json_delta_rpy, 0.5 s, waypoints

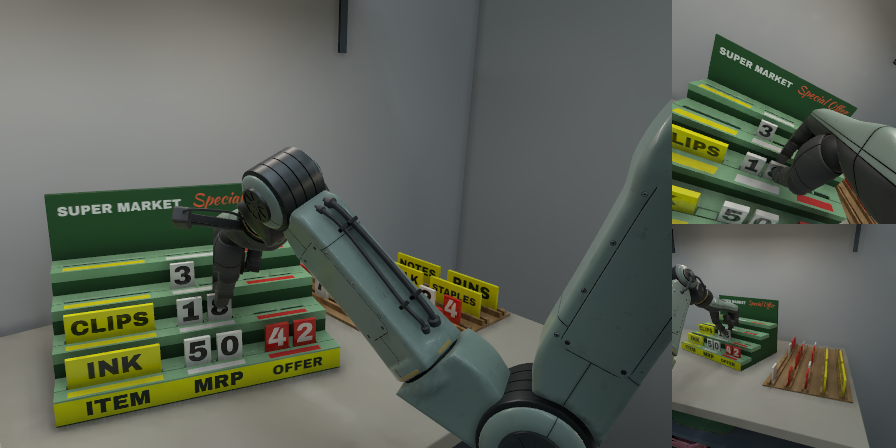R 551 311 114, 27 16 -95, 96 -13 25, 0, tips 20 44 148, 23 69 151, 8 54 76, -14 52 68. Base. Camera -169 424 416, 90 -35 -27, -36 -93 3

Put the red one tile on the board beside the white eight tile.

{"arm": {"position": {"x": 16.0, "y": -55.1, "z": 28.6}, "rotation": {"roll": 0.5, "pitch": 1.9, "yaw": -12.0}, "grip": 0.08, "thumb": {"thumb_x": -0.6, "thumb_y": -8.7, "thumb_z": 0.0}, "index": {"index_x": -2.0, "index_y": 7.6, "index_z": -0.9}, "middle": {"middle_x": 0.0, "middle_y": -2.1, "middle_z": 11.0}, "ring": {"ring_x": 0.7, "ring_y": -3.3, "ring_z": 11.5}}, "base": {"forward": -0.1, "left": 0.0, "turn_left": 0.0}}
